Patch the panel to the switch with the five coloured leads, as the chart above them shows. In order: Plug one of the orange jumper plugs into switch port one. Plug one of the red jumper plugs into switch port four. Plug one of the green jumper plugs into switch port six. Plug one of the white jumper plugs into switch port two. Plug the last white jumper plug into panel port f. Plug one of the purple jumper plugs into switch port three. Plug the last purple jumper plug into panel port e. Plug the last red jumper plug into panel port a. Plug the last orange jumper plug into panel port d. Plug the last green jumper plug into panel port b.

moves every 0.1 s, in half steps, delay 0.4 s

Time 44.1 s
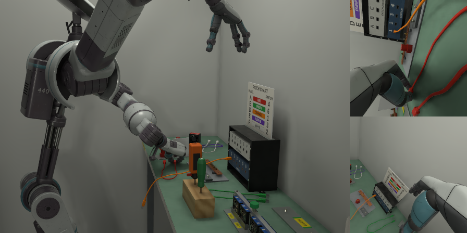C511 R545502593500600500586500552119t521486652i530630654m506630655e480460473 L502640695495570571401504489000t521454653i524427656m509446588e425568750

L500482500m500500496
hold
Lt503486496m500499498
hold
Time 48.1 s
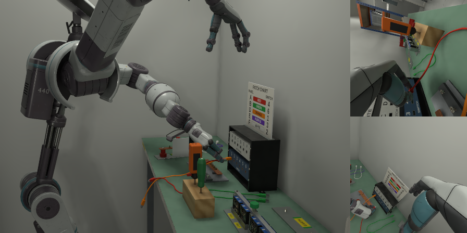C511 R545502593500600500586500552119t521486652i530630654m506630655e480460473 L551618635571569514470511595000t520454653i527427656m509444578e448542743

L512510504i502514496
L508504503t502486496
L503502501
hold
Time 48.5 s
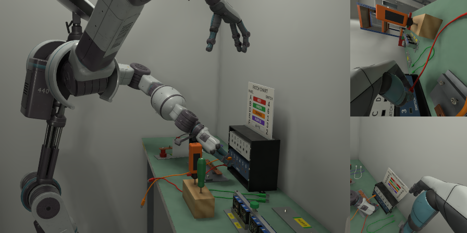C511 R545502593500600500586500552119t521486652i530630654m506630655e480460473 L559623637571570512473511596000t523455653i524427656m509444578e451543740

hold
L504500499504504500500
L506500500507510501500t500486496
L509498501509512501500
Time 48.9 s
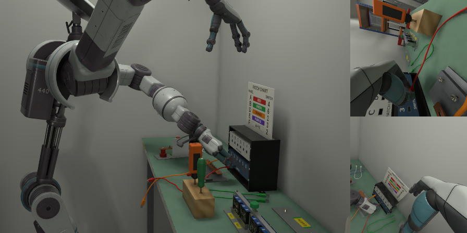C511 R545502593500600500586500552119t521486652i530630654m506630655e480460473 L560624638571570512473511596000t525455654i524426656m509444578e452543739

L509500501510510503500t500485495i503517494
L509500501510510503500t500486496i503516495
L509498501512510502500t500485495i503517494
L507498501512510502500t500486495i502515495
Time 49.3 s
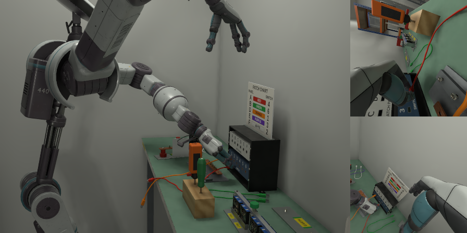C511 R545502594500600500586500552119t521486652i530630654m506630655e480460473 L561624638571570511476509597000t525455654i524426656m509444578e454540738

L509498501509510501500
hold
L501502502503502501500
hold
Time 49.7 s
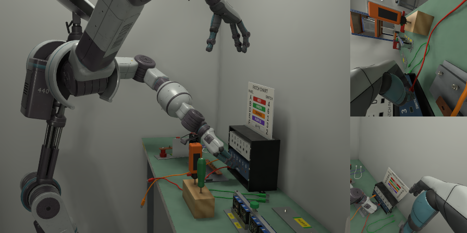C511 R545502593500600500586500552119t521486652i530630654m506630655e480460473 L563624638571569511483502599000t524455654i524427656m509444578e458531735

hold
hold
L501498497499500503500
L506498498497500503500
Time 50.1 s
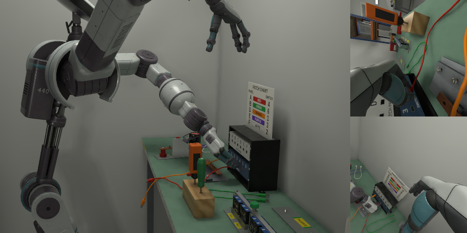C511 R545502593500600500586501552119t521486652i530630654m506630655e480460473 L564625638571569511487498599000t523455653i524427656m509444578e461526732

L508498499497498503500
L507502501
L507500501t500486496
L508500503
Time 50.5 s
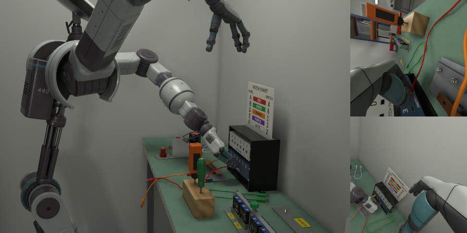C511 R545502593500600500586500552119t521486652i530630654m506630655e480460473 L564624638571570511488498599000t523455653i524427656m509444578e462525732

L510500504t499483494i503518494
L514500503t500480493i504520493
L517502504t500477491i504523491
L501502502500500500500t501473490i505527489
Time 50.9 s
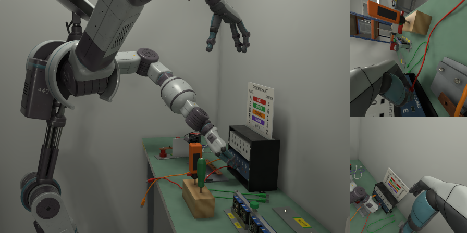C511 R545502593500600500586500552119t521486652i530630654m506630655e480460473 L565624638570571510487499599000t523455653i524427656m509444578e462524731

L500504500
hold
hold
hold
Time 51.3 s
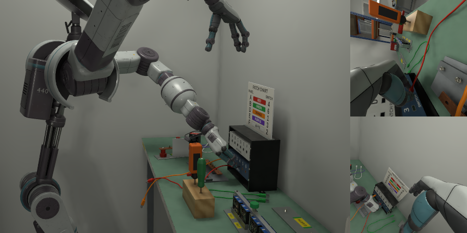C511 R544502593500600500585500552119t521486652i530630654m506630655e480460473 L565624638569571510487499599000t523455653i525428656m509444578e463523730

hold
Lt505473489i502528488
L503502501499498498500t506472488i502529487
L500502500494496496500
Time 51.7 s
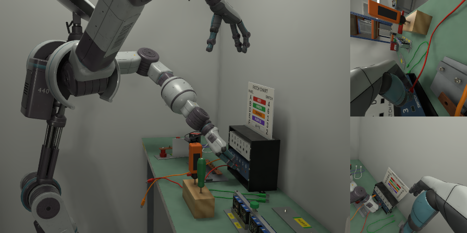C511 R545502593500600500586500552119t521486652i530630654m506630655e480460473 L565624638569571510487499599000t521454653i527427656m509444578e463523730

L499502503491492495500t506472489
L499500503489490494500
L498500501488490492500t505477491i502525490
L497502499488492492500t505483494i501519493
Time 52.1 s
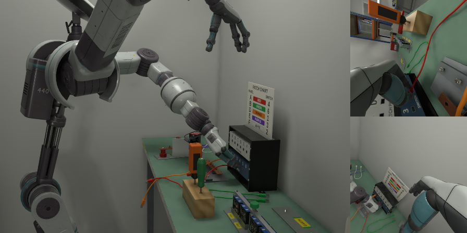C511 R545502593500600500586500552119t521486652i530630654m506630655e480460473 L565624637570571510486499599000t521454653i525427656m509444578e463524731

L497502499488492492500t505485496i502516495
L497502499488492492500t505485496i502514496
L496504501488490492500i502515495
L497502499487490490500t503484495
